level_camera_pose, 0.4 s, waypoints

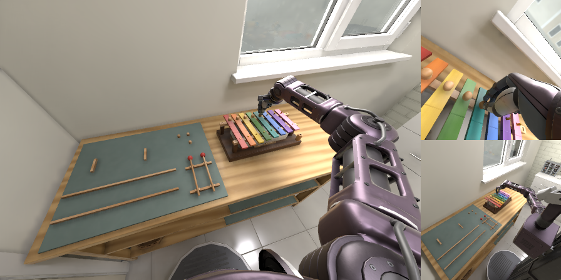R 250 414 571, 0 100 0, -3 0 100, 0, tips 13 34 104, 20 46 105, 5 45 104, -8 34 55, -18 33 50. Base. Head -13 47. Camera 553, 0 73 68, 100 0 0
R563603393500600500497500600000t500500500i500500500m500500500r500500500l500500500 B500500500 E500500

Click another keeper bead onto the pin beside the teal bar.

R563606392500600500497500600006t500497500i499501501m501504503
